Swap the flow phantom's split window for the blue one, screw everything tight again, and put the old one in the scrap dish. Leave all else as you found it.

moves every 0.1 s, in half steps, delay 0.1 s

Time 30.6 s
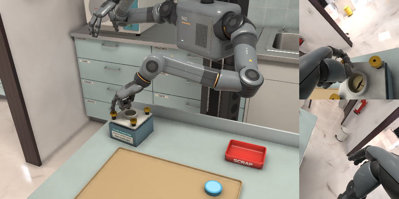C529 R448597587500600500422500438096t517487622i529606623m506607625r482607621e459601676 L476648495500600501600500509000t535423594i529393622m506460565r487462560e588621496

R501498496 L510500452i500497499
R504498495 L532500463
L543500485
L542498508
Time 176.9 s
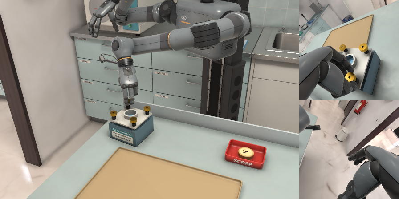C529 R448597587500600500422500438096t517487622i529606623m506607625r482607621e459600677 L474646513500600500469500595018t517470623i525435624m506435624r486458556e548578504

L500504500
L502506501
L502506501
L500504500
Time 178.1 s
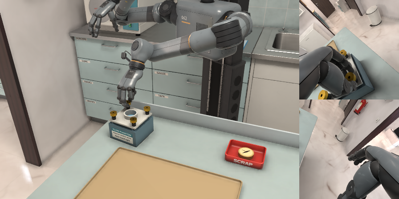C529 R448596586500600500422500438096t517487622i529606623m506607625r482607621e459600677 L475648513501600500557500582018t517470623i525435624m506435624r486458556e567574494

L503502499502612501500
L503500499502598501500e542474497
L503502499504576501500e515466506
L501502498502562501500
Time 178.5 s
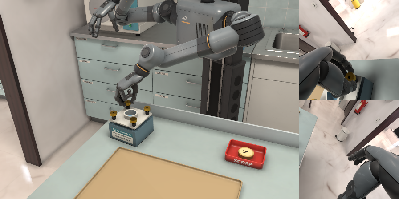C529 R448596586500600500422500438096t517487622i529606623m506607625r482607621e459600677 L475648513501600499599499516018t517470623i525435624m506435624r486458556e580570491

L501502498502558501500
L501502498500558500500
L499500497500556500500e492534493
L498500499500556500500e498570484
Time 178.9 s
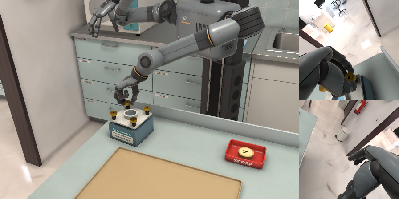C529 R448596587500600500422500438096t517487622i529606623m506607625r482607621e459600677 L475648513500600500596500471018t517470623i525435624m506435624r486458556e579565493

L498500499500560500500e488584487
L498500499500576500500e472594495
L497500497500596500500
L497496497501608498500
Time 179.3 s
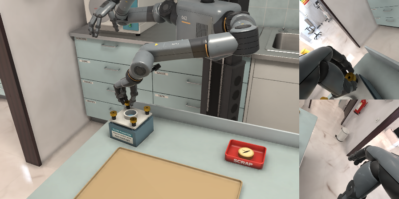C529 R448596586500600500422500438096t517487622i529606623m506607625r482607621e459600677 L475648512500600499572500430018t518470623i525436624m506435624r486458556e577582490

L496492499501610498500
L496492499502576501500
L498492499500532500500
hold
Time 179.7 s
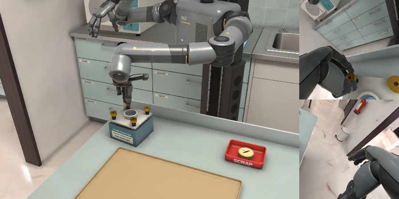C529 R447597586500600500422500438096t517487622i529606623m506607625r482607621e459600677 L475648512500600501509501400018t518470623i525435624m506436624r486458556e560590496

Lt498488496
L500498500500500500500
hold
hold
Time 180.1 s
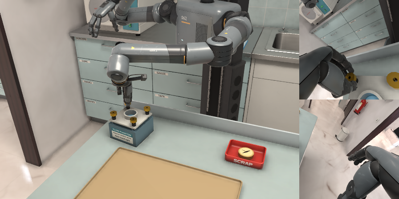C529 R448596586500600500422500438096t517487622i529606623m506607625r482607621e459600677 L475648512500600501506501400018t518470623i525435624m506435625r486458556e559590497

L499498502
L500500500
hold
hold
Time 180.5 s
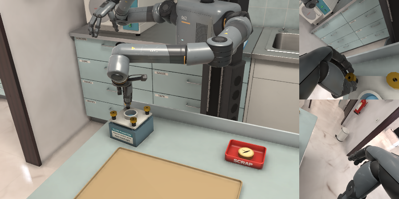C529 R448596586500600500422500438096t517487622i529606623m506607625r482607621e459600677 L475648512500600501506501400018t517470623i525436624m506435625r486458556e559591497

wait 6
L497496501500498500500t499493498i500503499m500505498
L497492501498496499500t500498500i500501500m500501500
L497492501498500499500t500501500i500499500m500499500
L498490499
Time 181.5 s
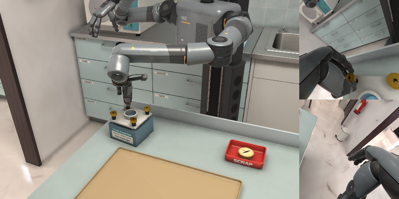C529 R448597586500600500422500438096t517487622i529606623m506607625r482607621e459600677 L475647512500600500507500400019t517471623i525435624m506435625r486458556e559590497

L500474500500498500500i500499500m500499500
L505462498500486500500i500501500m500501500
L519468490500450500500t500504500i500496500m500496500r500501503
Re500498500 L530480484500414500500t500504500i500497500m500497499r500501505e609470459
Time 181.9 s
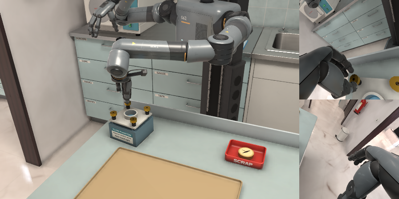C529 R447597587500600500422500438096t517487622i529606623m506607625r482607621e459600677 L475642512500600500511500401021t517471623i525434624m506434625r486458556e561588496

L538492481500398500500t500509500i501491500m500492499r500501505e625462466
L539498483500394500500t500503500i500497500m500498500r500501506e618454480
L536504486500402500500t500507500i501493500m500494500r500501505
L528504490502412501500t500510500i501491500m500490500r500501505
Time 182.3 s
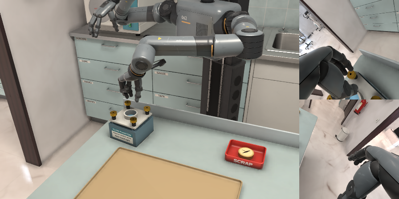C529 R448596586500600500422500438096t517487622i529606623m506607625r482607621e459600677 L482640508501600499573499431034t517478623i526427625m506428624r487459562e584580489

L525504491502418501500t500505500i500495500m500495500
L526504489502420501500t500508500i501493500m500493500
L525502491499426502500t500510500i501490500m500491500e540516501
L516502493499452502500t500515500i501485500m500485500
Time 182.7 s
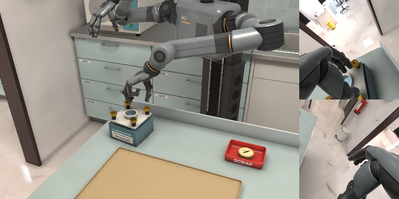C529 R448597587500600500422500438096t517487622i529606623m506607625r482607621e459600677 L488640505501600500599499488048t517485623i527421625m506421624r487460567e599575489

Lt500518500i501485500m500482500
Lt500518499i502483499m500482500
L499500502500500500500t500514499i501487499m500486500
hold
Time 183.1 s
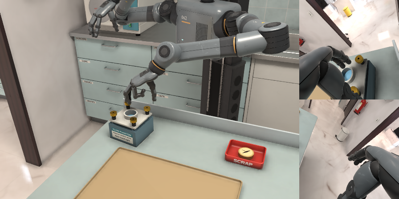C529 R448596586500600500422500438096t517487622i529606623m506607625r482607621e459599677 L490640505500600500600500509087t517505623i528402625m506401625r487460567e602578489

hold
L501500498
hold
Lt505498501i500496498m500499500
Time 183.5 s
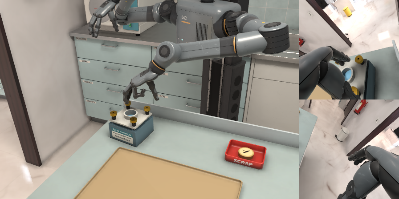C529 R448596587500600500422500438096t517487622i529606623m506607625r482607621e459599677 L490640505500600500600501509096t517512622i529396624m506393625r487460567e602578489

Lt534477502i502486493m500492499r500501506
Lt557446490i503475486m500478494r500491533
Lt555419470i504468479m500468488r497450552
Lt519410454i503474480m500469484r492407532
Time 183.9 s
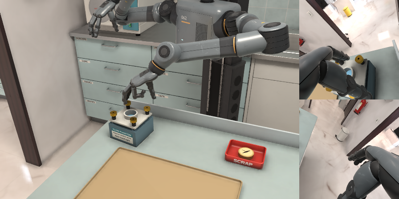C529 R448596587500600500422500438096t517487622i529606623m506607625r482607621e459599677 L490640504500600500600500509085t562481621i530381617m506379622r487459587e602578489

Lt489432460m500476484r491404498
Lt478462478m500487489r494439477
Lt489490496i500499499m500495496
Lt494502506i500501501m500522515r500504503
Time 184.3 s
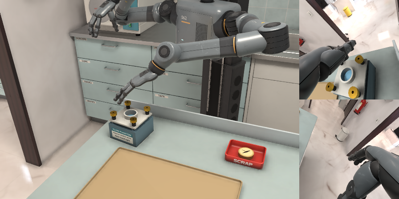C529 R448597586500600500422500438096t517487622i529606623m506607625r482607621e459599677 L490640504500600500600500509029t567403577i533363604m506351605r479361603e602578489

Lt491510513i499512510m500579517r505553522
Lt482516515i497522515m500606479r509596500
Lt475518512i498518511m500583444r508593459
Lt482513507i499514507r504555443
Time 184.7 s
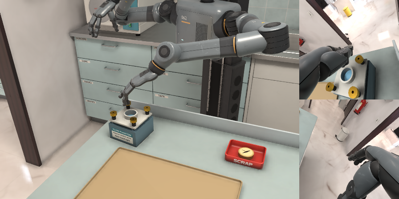C529 R448596586500600500422500438096t517487622i529606623m506607625r482607621e459599677 L490640504500600500600500509000t555409588i531375614m506424622r483408620e602578489

hold
Lt496503502i500504501m500500492
Li500498498r500500494
L503512499t498501500i500497498r500499496
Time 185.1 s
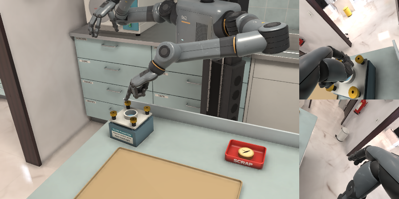C529 R448596586500600500422500438096t517487622i529606623m506607625r482607621e459599677 L490640504500600500600500509000t537422595i529393623m506460566r487463564e602578489

L510532497i501495497
L513540499i500496497
L516528504t500500499i500496497r500500499
L505512509i500496497
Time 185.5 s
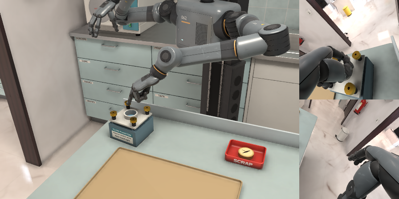C529 R448597587500600500422500438096t517487622i529606623m506607625r482607621e459599677 L491646504500600500600500509000t535423595i529394623m506460565r487462560e603580489

L488504508
L473502513
L466500521
L474500533i501495497
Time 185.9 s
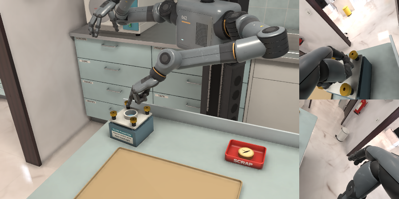C529 R448596587500600500422500438096t517487622i529606623m506607625r482607621e459599677 L490648506500600500600500509000t535423594i529394624m506460565r487463559e600582489

L490498546i501495496
L512500550i500496497
L535500537i500500497
L543498511
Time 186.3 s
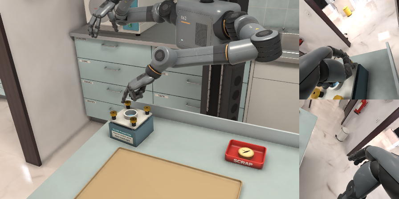C529 R447597586500600500422500438096t517487622i529606623m506607625r482607621e459599677 L487648513500600500600500510000t535423594i530388620m506460565r487463559e597584488

L541500484
L526502467i500497499
L508502454i500497499
L488504448i500501502e496490500
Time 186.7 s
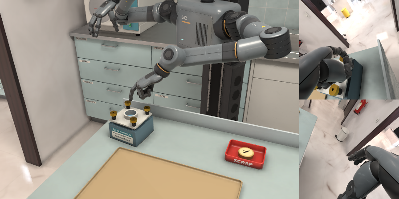C529 R448596587500600500422500438096t517487622i529606623m506607625r482607621e460599677 L495647514499600500600501507000t535423594i530389619m506460565r487463559e604582489

L466506461i500497500
L454502486i500498500
L455500515501498498500i500499500
L471496534
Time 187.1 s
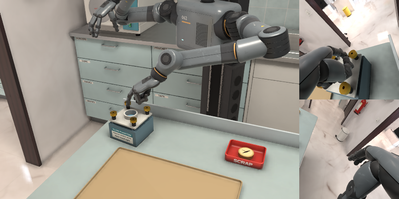C529 R448597586500600500422500438096t517487622i529606623m506607625r482607621e459599677 L490648506500600500600500509000t535423594i530390620m506460565r487463559e601581489

L494498543
L515498538
L533500526i500502501
L540500507
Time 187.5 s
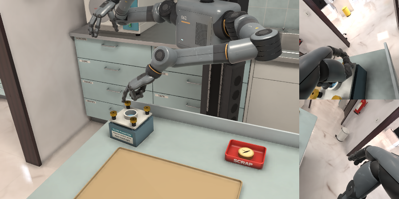C529 R448596587500600500422500438096t517487622i529606623m506607625r482607621e459599677 L487648514500600500600500509000t535423594i530389620m506460565r487463559e597583488

L540502486
L528502468i500504502
L510502452
L488502448i500503501
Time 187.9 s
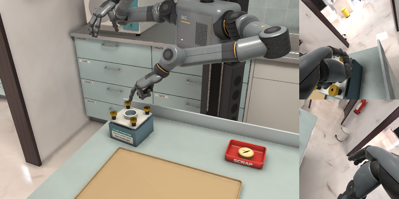C529 R448596587500600500422500438096t517487622i529606623m506607625r482607621e460599677 L495647514499600500600501507000t535423594i530390621m506460565r487463559e604581489

L466502465i500501500
L458500492
L460500514i500497499e461506495
L474498533i500496499
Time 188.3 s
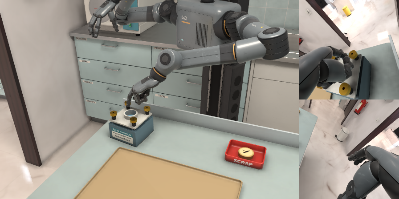C529 R448597586500600500422500437096t517487622i529606623m506607625r482607621e459599677 L490648506500600500600500509000t535423594i529395622m506460565r487463559e601582489

L492498546
R501498503 L512498546i500498499
L532500534i500499499
L544500509
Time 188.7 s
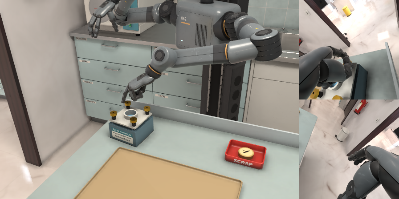C529 R447597586500600500422500438096t517487622i529606623m506607625r482607621e459600677 L487648513500600500600500510000t535423594i530389620m506460565r487463559e597583488

L542502487i500502500
R501500496 L528502468i500503501
L508502452i500503501
L490502444i500503501
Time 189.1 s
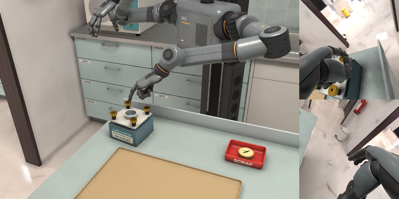C529 R448596587500600500422500438096t517487622i529606623m506607625r482607621e459600677 L495647513499600500600501507000t535423594i530390620m506460565r487463559e605581490

L469504460i500499500
L457502485i500499500
L455500515i500498500
L471496534e462506498
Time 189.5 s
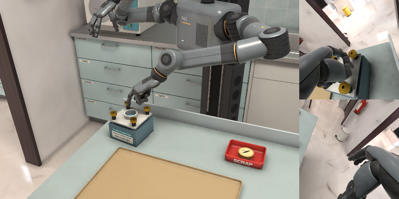C529 R448596586500600500422500437096t517487622i529606623m506607625r482607621e459600677 L490648506500600501600500509000t535423594i529392621m506460565r487463559e601582489

L493498545i500498499
R504498501 L513498544
L534502529i500501500
L540500507i500502501
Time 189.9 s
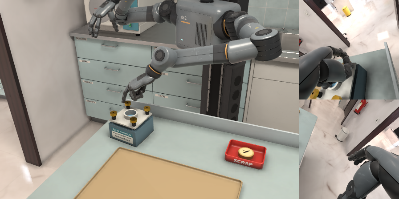C529 R448597587500600500422500438096t517487622i529606623m506607625r482607621e459599677 L487648514500600500600500509000t535423594i530388620m506460565r487463559e596583488

L540500486
L528502468
L508502452i500504502
L489502446i500503501
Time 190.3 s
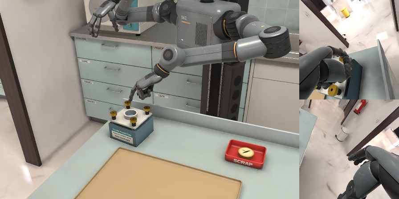C529 R448596587500600500422500438096t517487622i529606623m506607625r482607621e460600677 L495648514499600501600501507000t535423594i530389620m506460565r487463559e604581489

R497502492 L467504459
L456502487
L457500515i500497499
L474496533
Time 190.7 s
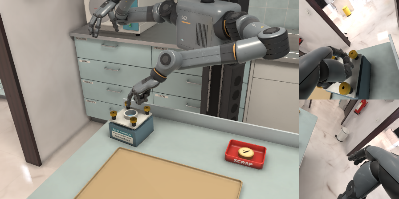C529 R448597586500600500422500438096t517487622i529606623m506607625r482607621e459599677 L490648506500600501600500509000t535423594i529392621m506460565r487463559e601582489

L493496545e481502499
L513498544i500499500
L531500530i500501501
L540502507i500502501
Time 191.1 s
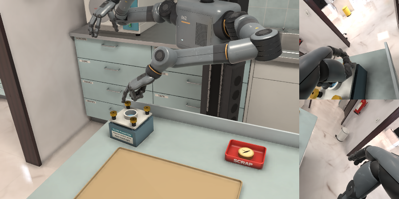C529 R448596586500600500422500438096t517487622i529606623m506607625r482607621e459599677 L487648514500600500600500510000t535423594i530388620m506460565r487463559e596583488

L540500486i500501500
L529500466
L510502452i500503501
L489502446i500503501
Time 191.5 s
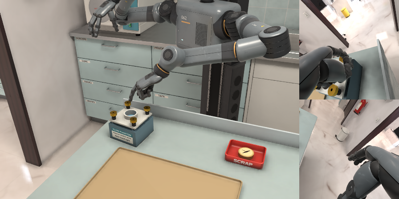C529 R448596587500600500422499438096t517487622i529606623m506607625r482607621e460599677 L495648513499600500600501507000t535423594i529391621m506460565r487463559e605581489

R497502492 L467504459
L456502487i500497499
R497502503 L455500515i500497499
L471496534
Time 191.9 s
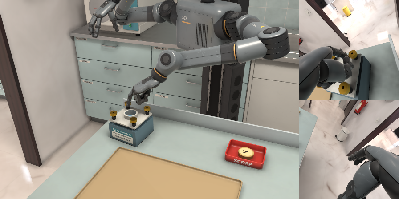C529 R448596586500600500422500438096t517487622i529606623m506607625r482607621e459599677 L490649506500600501600500509000t535423594i529392621m506460565r487463559e601582489

L493496545i500498499
L513498544e500498500
L532500528
L540498507
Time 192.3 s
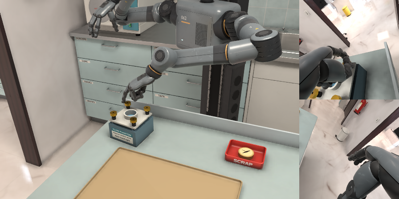C529 R448597587500600500422500438096t517487622i529606623m506607625r482607621e459600677 L487648514500600500600500510000t535423594i530388619m506460565r487463559e597583488

L540500486i500503501
L528502468i500503502
L510504452i500504502
L489504446i500504502
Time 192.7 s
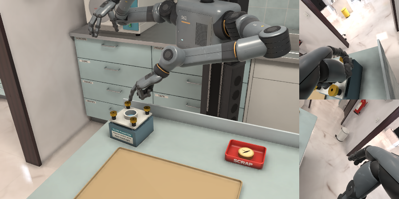C529 R448596587500600500422500438096t517487622i529606623m506607625r482607621e460600677 L495648514499600501600501507000t535423594i530388620m506460565r487463559e604581489

R497502492 L467506459
L464502482
L479498498i500497499
hold
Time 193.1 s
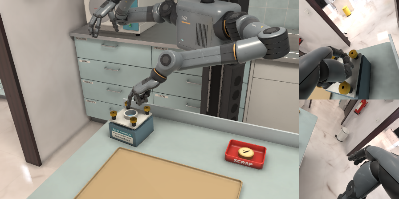C529 R448597586500600500422500438096t517487622i529606623m506607625r482607621e459600677 L491649505500600501600500509000t535423594i529392622m506460565r487463559e601582489

hold
L503500499i500498499
L493500506
L478500517i500499499
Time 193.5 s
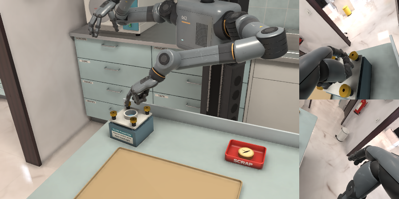C529 R448596586500600500422500438096t517487622i529606623m506607625r482607621e459600677 L490648506500600500600500510000t535423594i530390621m506460565r487463559e600582489

L477498532
L490500541i500501500
L510500539
L529500529
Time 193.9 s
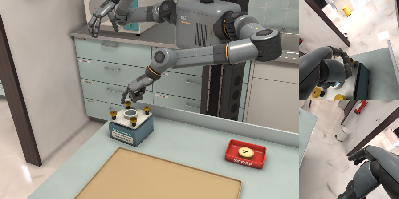C529 R447597586500600500422500438096t517487622i529606623m506607625r482607621e459600677 L486648511500600500600500509000t535423594i530388620m506460565r487463559e596584488

L539498511e531486504
L542500491
L530500473i500502501
L514504458i500503501
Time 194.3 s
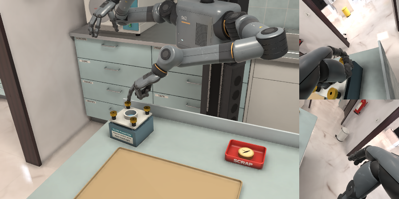C529 R448597587500600500422500438096t517487622i529606623m506607625r482607621e459600677 L493648515499600500600501509000t535423594i530388620m506460565r487463559e602582489

L496504451i500502501
L475504460
L462502481
L457500505i500497499
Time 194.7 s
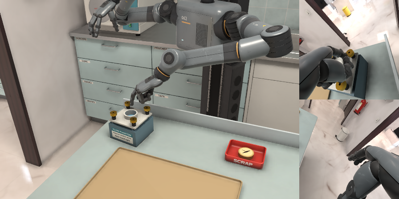C529 R448596586500600500422500438096t517487622i529606623m506607625r482607621e459600677 L494648507500600500600500509000t535423594i529393622m506460565r487463559e604581489

L463494518i500498499
L473490526i500497499
L481482516
L484470496
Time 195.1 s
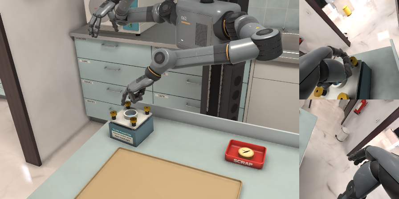C529 R448597586500600500422500438096t517487622i529606623m506607625r482607621e459600677 L486648509500600500600500510000t535423594i529390621m506460565r487463559e596583488

L484472466
L482488432e496486500
L478500414i500501500e487490501
L479502416
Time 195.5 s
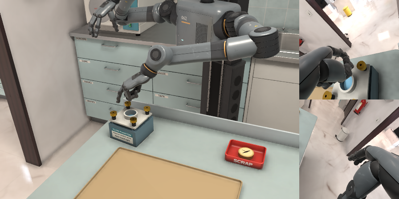C529 R448596587500600500422500438096t517487622i529606623m506607625r482607621e459600677 L481643500500600500600500509000t535423594i530389620m506460565r487463559e593580489

L483502429
L486500443
L491500462
hold
